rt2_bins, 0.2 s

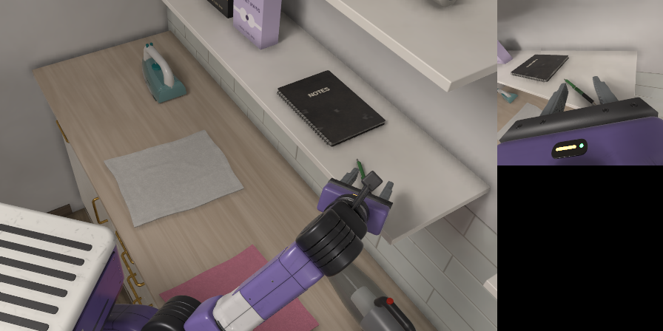R 617 -643 557, 89 -23 -39, -26 -97 0, 56. Camera -84 -554 1292, 67 14 -73, 24 -97 4

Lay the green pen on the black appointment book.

0 129 128 125 128 128 128 126
